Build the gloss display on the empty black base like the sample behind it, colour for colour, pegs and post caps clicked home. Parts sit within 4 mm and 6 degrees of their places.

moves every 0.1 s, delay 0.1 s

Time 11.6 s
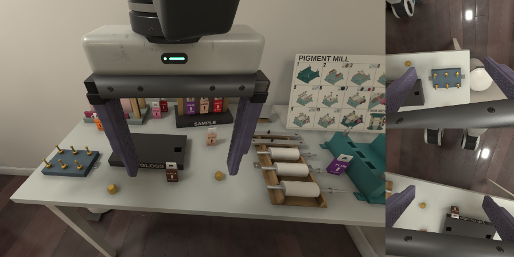C540 R496552287500600500400500499128e570496288 L388544301500600500400500499128e376495229 E499540

hold
R500498500 L500498500
R500492500e500492500 L500492500e500492500
R500483500e500483500 L500484500e500483500
R500477500e500478500 L500477500e500478500
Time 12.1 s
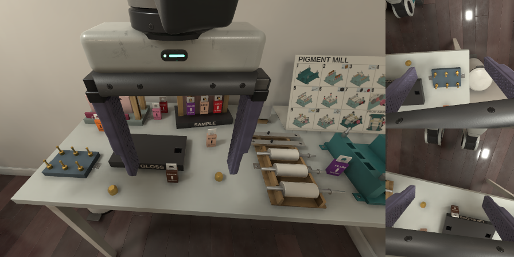C540 R496552287500600500400500499128e570497287 L388543301500600500400500499128e376496229 E499540

R500474500e499477499 L500473500e502476500
R500476500e500478499 L500476500e501478500
R500479500e500480500 L500480500e500480500
R500481500e500480500 L500481500e500480500
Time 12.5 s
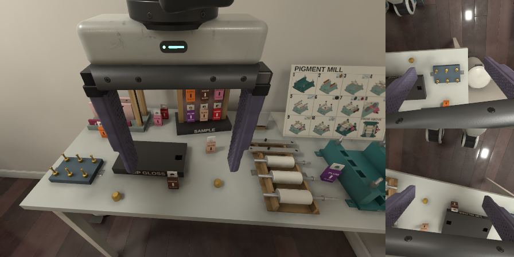C540 R496550287500600500400500499128e570496287 L388542301500600500400500499128e376494230 E499540

R500481500e500480500 L500480500e500480500
R500481500e500480500 L500481500e500480500
R500484500e500482501 L500484500e499482500
R500490500e501486502 L500490500e497486499
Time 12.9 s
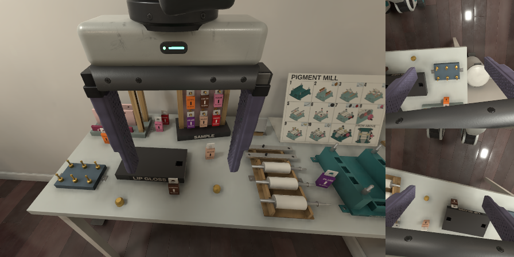C540 R496550287500600500400500499128e570497287 L388542301500600500400500499128e376495230 E499540

hold
L500500500
R500500500
hold
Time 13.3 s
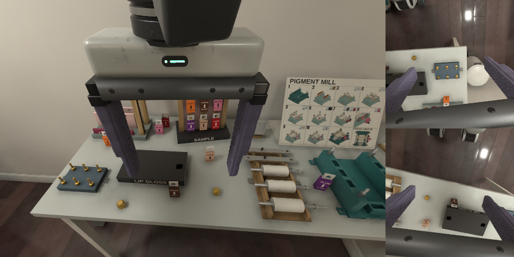C540 R496552287500600500400500499128e571497288 L388544301500600500400500499128e376495229 E499540

hold
R491497493494503506500 L492506500504501497500
R481493487488507513500 L485514500508503494500
R472486483483511518500 L485521503511505492500
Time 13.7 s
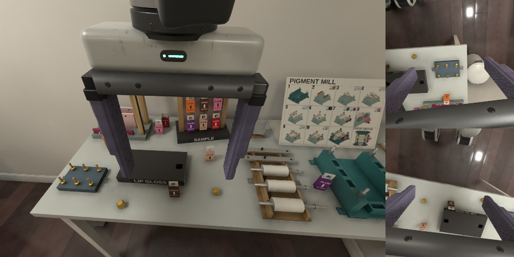C540 R493551285493600494400493503128e571497288 L386546301503600504400503500128e374497228 E499540

R468479481479513521500 L489524508513507491500
R466469483476515523500 L498525515514509491500
R465459488473517524500e517521506 L507524521514511492500
R467450495472518524500e518521504 L517520526514512493500
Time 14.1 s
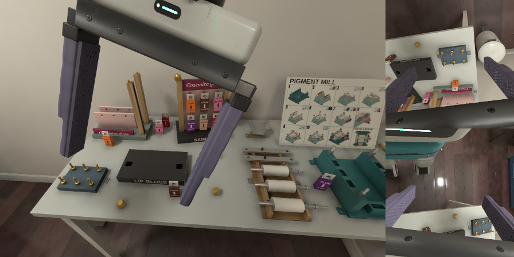C540 R481543279464589472408470525128e577506292 L383555305517596521402514512128e364521223 E499540

R471444503471518524500e517523504 L526516531515513494500
R477439513471519524500 L535511534517515494500e499532512
R483436521471519523500 L540507536518516494500e500524512
R491438527472517521500 L540501532516515496500e503527521
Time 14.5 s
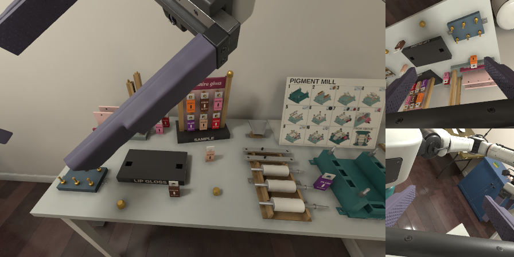C540 R468515281423546457439461569128e585514293 L396563320535585539410519539128e361540228 E499540

R496442533474516519500 L539494527513513498500
R503442541473517519500 L538490524512512499500
R510440550471518520500 L537488520511511500500
R519442559471518521500 L532487515509509501500
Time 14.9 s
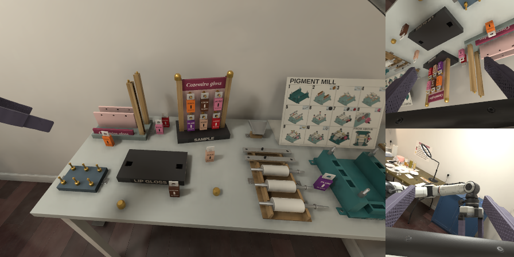C540 R467492294406510466465478591128e591522293 L411561330545577546419512558128e364552239 E499540

R526447565471518521500 L525488511507507502500
R533454569471517520500 L516492507504504501500
R540461569472517519500
R546470570473517519500
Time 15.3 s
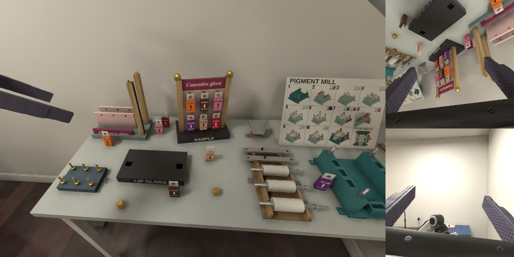C540 R480466326405468502495520598128e596528291 L423556335548573549426504567128e368556249 E499540

R550477568474517519500
R555485567475517519500
R560492565476516518500
R564500562477516518500
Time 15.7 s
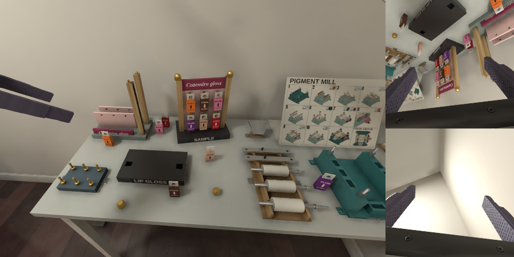C540 R504457356423451540507557582128e603530288 L422556335548572549426504567128e368556249 E499540

R567506558478517518500
R569514553478517517500
R572519548479517516500e515495486
R574525542479517516500
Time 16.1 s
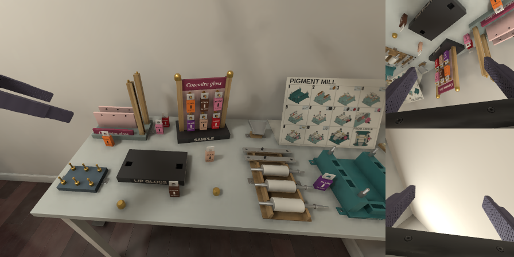C540 R534461381450453573505582557128e610529282 L422556335549572549426504567128e368556249 E499540

R574531537479517515500
R573536530480517515500
R573543525479517515500
R571549518478516514500
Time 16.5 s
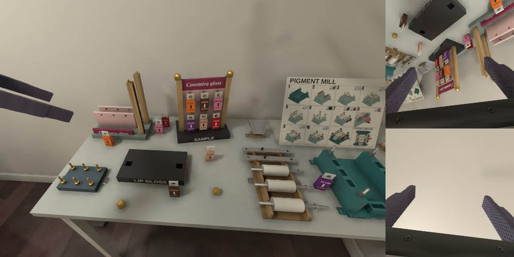C540 R563473394478468592496595532128e616527276 L422556335549572549426504567128e368556250 E499540

R569553511478516513500
R566559503477516513500
R561563496476514514500e510498487
R555567488475513514500e510499486
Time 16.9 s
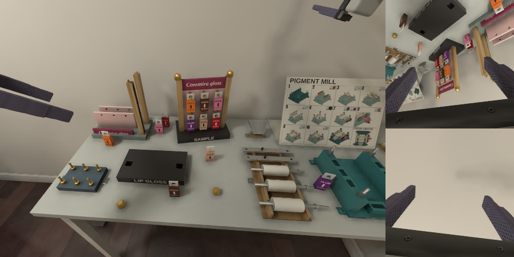C540 R597501399507504600476597498128e621528270 L422556335549572549426504567128e368556250 E499540

R549570480474512514500e509503488
R542573472472510514500e509503487
R534573463471509515500
R524571454470507516500
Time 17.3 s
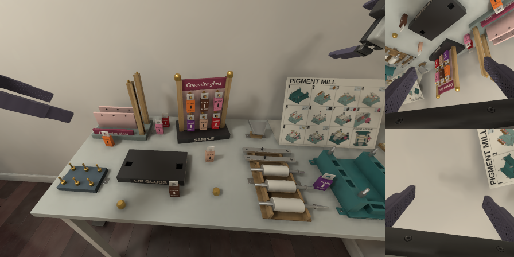C540 R616528390518540590456585471128e626529263 L422556335549572549426504567128e368556249 E499540

R515569447469504517500
R507563441470502518500
R498554437471500519500
R492542441474498518500
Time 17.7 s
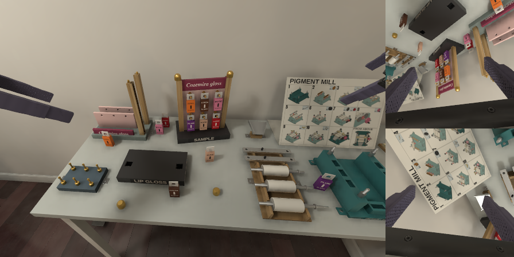C540 R623561364505582558433546441128e630532256 L422556335549572549426504567128e367556249 E499540

R489528450479497515500e504500490
R490518461484498512500 L500500501
R491511471489498509500
R494507482493498506500
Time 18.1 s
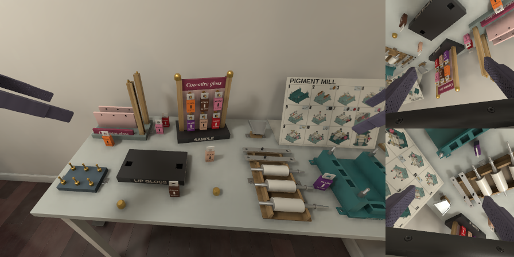C540 R619572345486593534429515431128e632533251 L422556335549572549426504567128e368556250 E499540

hold
R499500499
hold
hold
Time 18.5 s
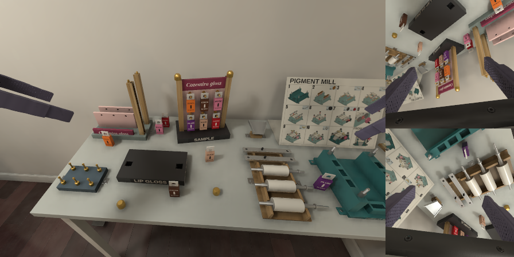C540 R617574340480594528430507429128e632534250 L422556336548572549426504567128e368556250 E499540

R501493501
R501482501
R500477500
R499479500
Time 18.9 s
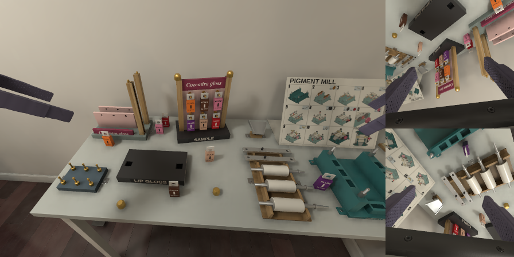C540 R618569340480594528430507429128e632533251 L422556336548572549426504567128e368556250 E499540

R500486500
R500494500
hold
hold
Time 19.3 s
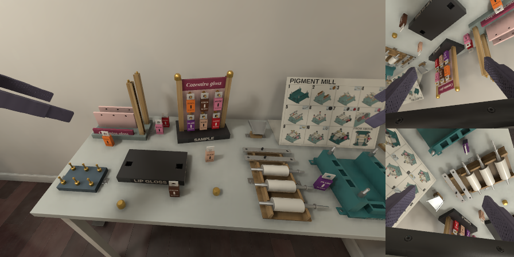C540 R617564340480594528430507429128e631531253 L422556336548572549426504567128e368556250 E499540

hold
B505500504
B517500514
B532501526
R498502504 L499503503 B545502536
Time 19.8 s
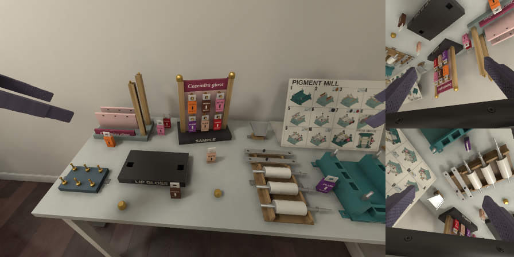C540 R618563341480594529430507429128e631531254 L422555336548572549426504567128e367556251 E499540

B553502542
L499500500 B555502545
B551502542
B542501534
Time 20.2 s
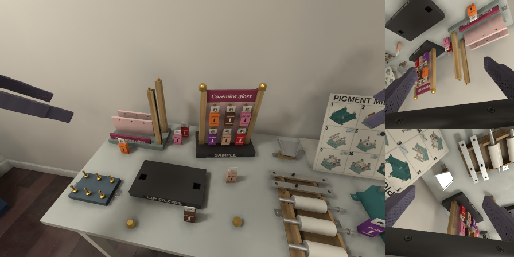C540 R617564340480594528430507429128e631531253 L422556335548572549426504567128e367556249 E499540

B529501524
L501499498 B513500511
R502498497 L501499498 B501500496
B498500482
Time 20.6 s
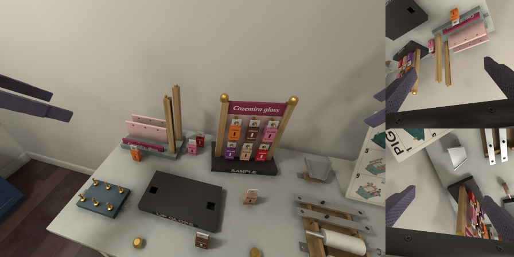C541 R617564340481594528430506429128e631531252 L422556335549573549426505567128e368556249 E499540

B499500468
R501501501 L501501502 B500500456
R501501500 L502500502 B501500445
R501500498500501500500 B502500437
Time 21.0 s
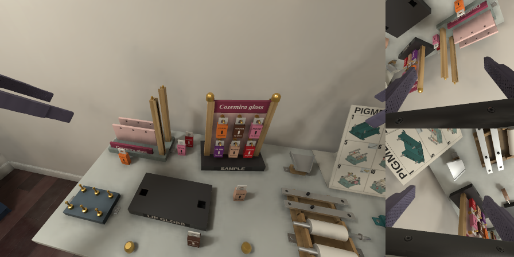C540 R618563340481594528430507429128e632531250 L422556335549572549426504567128e369556252 E499540

B502500431
B501500428
R500500500 B501500427
B501500430
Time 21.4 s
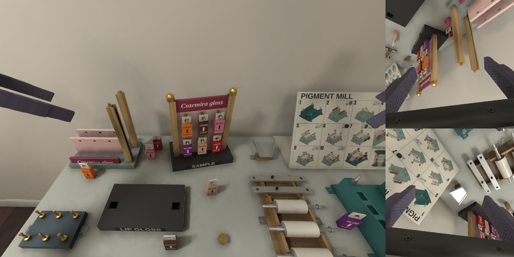C540 R618564340481594528429507430128e632531248 L423556336549572549426504567128e369556254 E499540

L500500500 B501500436
B500500445
B500500456
R499500500 B500500468
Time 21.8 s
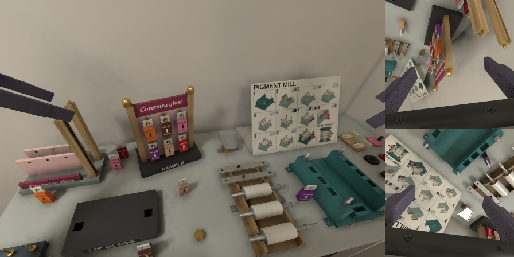C540 R618564340481594529429507430128e631531252 L423556336548573549426504567128e368556250 E499540

L499500500 B501500481
R498500501
R498500501 L498500499
hold
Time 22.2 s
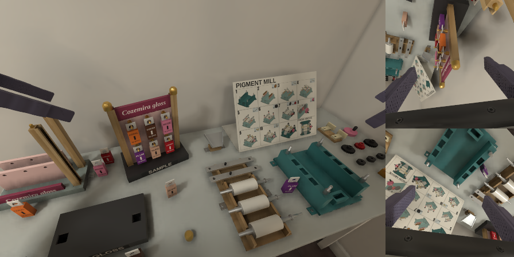C540 R618564340481594529429507430128e631531252 L423556336548573549426504567128e368556250 E499540

hold
hold
hold
R500500500500499500500
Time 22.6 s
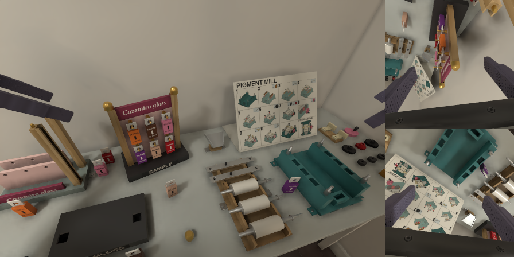C540 R617564340481594528429507430128e631531253 L422556335548572549426504567128e368556250 E499540

hold
hold
E506502
E527508
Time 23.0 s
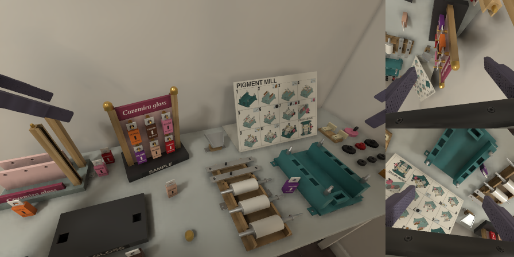C540 R618564340481594528430507429128e631531252 L423556335549572549426504567128e368556250 E499540

E557517
E584525
E596529
E586526
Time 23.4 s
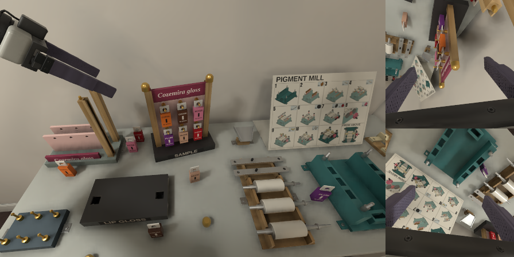C545 R642562308488594532414507449128e633529220 L451554352559572535445504583128e377554282 E513545

E557517
hold
hold
hold
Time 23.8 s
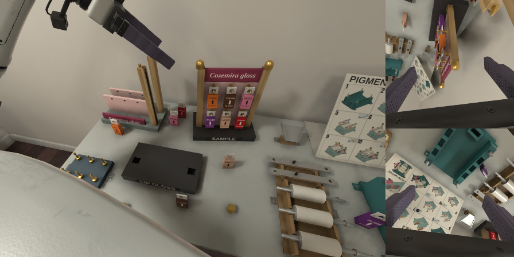C549 R656561271497594534404507471128e626528188 L483553361566572520467504594128e394553312 E528549

hold
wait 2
L497505506500505503460
L494510514500511506460
L487517520501517510460
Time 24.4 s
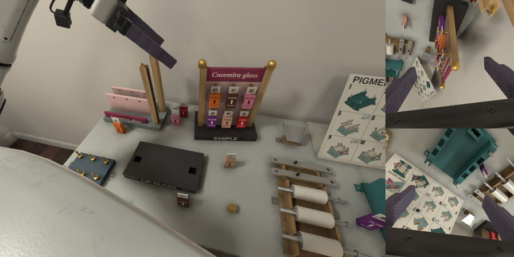C549 R657561270497594534404507472128e626528187 L483553362565574518470503595128e396553313 E528549

L478523521501521513460
L467527519501522513460e512488511
L461529516501521513464e503482506
L463527513501518511500e499484502
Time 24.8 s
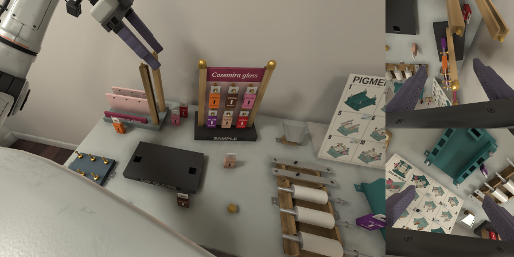C549 R657561270497594534404507472128e626528187 L476561369557582502496500600088e404551320 E528549

L472526509501514509500e498489500
L486527504502508506500e496498498
L498527501501504503500
L504523499
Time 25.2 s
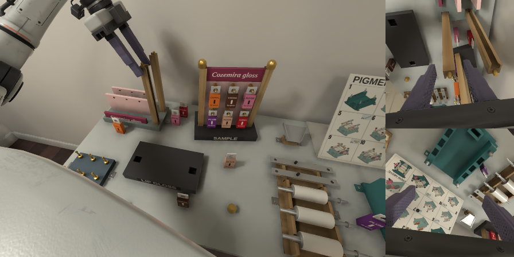C549 R657561270497594534404507472128e626528187 L462575374542590491521500598052e403546320 E528549

L506517499
L505509500
L502503500
hold
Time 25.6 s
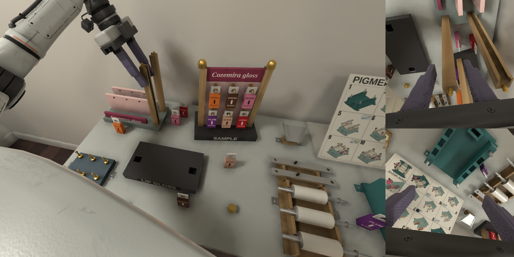C549 R657561270497594534404507472128e626528187 L464582374541590490523501597052e403549319 E528549

hold
L500500500500500500460
L500500500500500500460
L500500500500500500460
hold
L500500500500500500465
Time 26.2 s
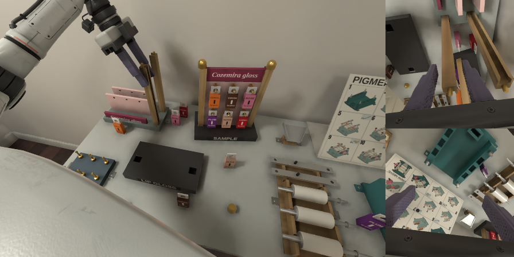C549 R657561270497594534404507472128e626528187 L464583374541590490523500597036e403549319 E528549

hold
hold
hold
L500488500
L499477498
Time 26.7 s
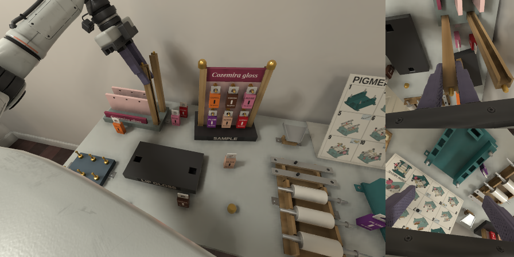C549 R657561270497594534404507472128e626528187 L464582374541591490523501597022e403549319 E528549

L498475491
L496479482
L492481468
L489483455500501500500
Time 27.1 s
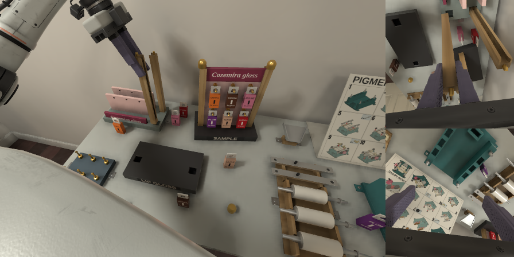C549 R657561270497594534404507472128e626528187 L463573370541591490522500597022e401546319 E528549

L487490445
L486499440
L487507442
L488511447
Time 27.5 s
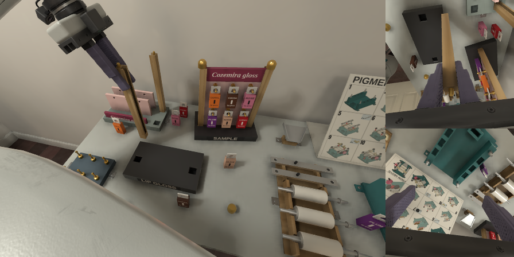C549 R657561270497594534404507472128e626528187 L458569348541591491523499597022e384541304 E528549

L491511460e478467457
L494509474
L497505488
hold
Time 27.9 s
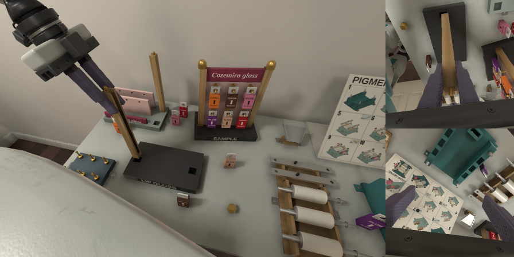C549 R657561270497594534404507472128e626528187 L453574329541591490523500597022e373527285 E528549

L500500500
hold
hold
L501502500
L502504499
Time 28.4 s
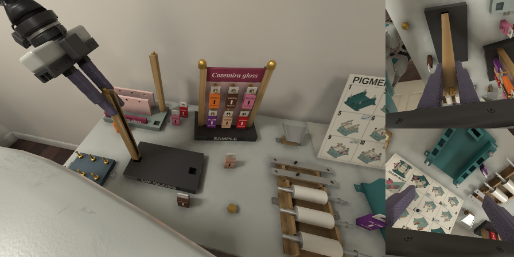C549 R657561270497594534404507472128e626528187 L453574329541591490523500597022e373526284 E528549

L502505499
L501505499
L501505499
L501505500
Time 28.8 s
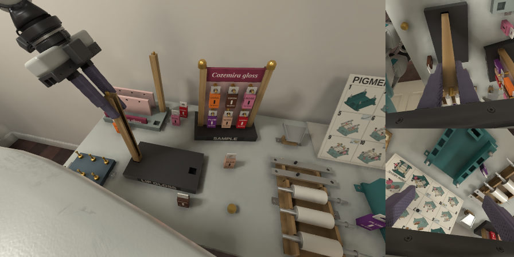C549 R657561270497594534404507472128e626528187 L454576329541591490523500597022e373526284 E528549

L500506500
L500506500
L500506500
L501505500
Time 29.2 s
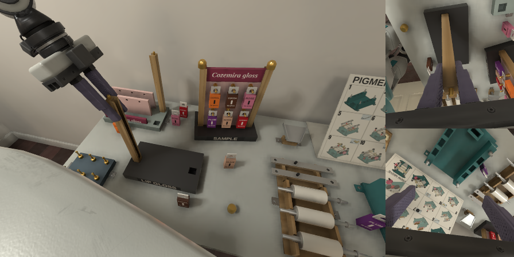C549 R657561270497594534404507472128e626528187 L454579329541591490523500597022e373526284 E528549

L501505500
L501505500
L501505500
L501505500
